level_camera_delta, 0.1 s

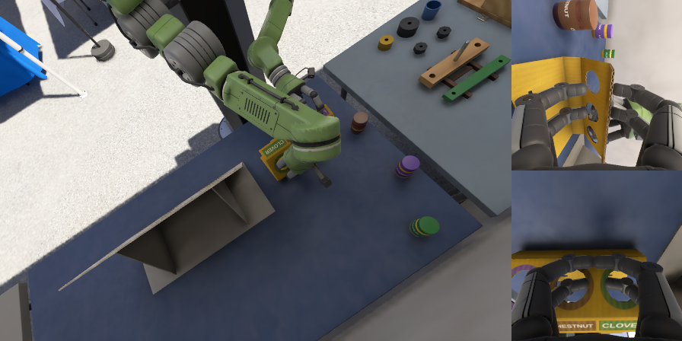R -22 604 262, -16 96 25, -84 0 -55, 0, tips 18 -9 126, 18 3 124, -18 18 129, -18 -18 129. L 32 566 360, 51 31 -80, 17 -95 -26, 28, tips 19 25 131, 18 -19 130, -18 -19 130, -18 25 130. Base. Camera 655, -22 90 37, 97 23 0

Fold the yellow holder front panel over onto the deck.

R500500500t500497501i500502502m500490496r500510496 L500500500500500500503t500501500i500499500m500499501r500499501 B500500500
